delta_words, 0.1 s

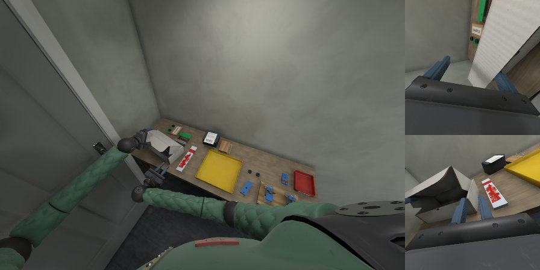R -237 768 456, 44 12 89, 86 22 -46, 27. L -355 674 632, 24 50 83, -33 85 -42, 98. Base. Head -13 46. Camera 866, 0 72 69, 100 0 0

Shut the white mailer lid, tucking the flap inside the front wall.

R left 33 up 3 away 12 tipnear 4 cw 7 tipright 9 L left 1 down 1 away 1 close 1 B500500500
